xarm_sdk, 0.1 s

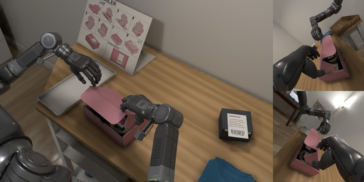R 436 -145 176, 8 37 -92, 2 93 38, 52, tips 15 13 124, 21 80 125, 4 80 125, -12 81 121, -28 83 109. L 443 100 179, 13 -37 -92, -14 91 -39, 52, tips 15 -13 125, 21 -80 125, 4 -81 125, -12 -81 122, -28 -83 109. Base. Camera -38 -626 1047, 49 46 -74, 68 -73 -1
right.set_servo_cartesian([435.6, -145.1, 175.7, 157.9, 4.0, 177.3])
right.set_gripper_position(456)
right.move_thumb(15.4, 13.5, 124.3)
right.move_index(20.5, 79.5, 125.2)
right.move_middle(4.2, 80.5, 125.2)
right.move_ring(-12.4, 80.9, 121.3)
right.move_little(-27.8, 83.0, 109.0)
left.set_servo_cartesian([443.4, 100.0, 178.7, -157.1, 3.9, -169.6])
left.set_gripper_position(463)
left.move_thumb(14.9, -13.2, 124.6)
left.move_index(21.3, -80.4, 125.0)
left.move_middle(4.3, -80.6, 124.9)
left.move_ring(-12.2, -81.0, 121.9)
left.move_little(-27.6, -82.8, 109.2)
base.move(0.0, 0.0, 0.0)

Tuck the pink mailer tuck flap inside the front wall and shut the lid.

right.set_servo_cartesian([450.3, -154.9, 181.2, 157.8, 4.0, 177.3])
right.set_gripper_position(453)
right.move_thumb(15.4, 13.1, 124.5)
right.move_index(20.6, 79.7, 125.2)
right.move_middle(4.1, 80.8, 125.2)
right.move_ring(-12.4, 81.0, 121.3)
right.move_little(-28.1, 82.5, 108.9)
left.set_servo_cartesian([440.1, 93.3, 185.2, -157.5, 2.5, -166.1])
left.set_gripper_position(438)
left.move_thumb(14.9, -16.7, 123.6)
left.move_index(21.3, -78.4, 125.0)
left.move_middle(4.5, -80.4, 125.3)
left.move_ring(-12.2, -78.0, 121.9)
left.move_little(-27.6, -79.8, 109.2)
base.move(0.0, -0.1, 0.0)
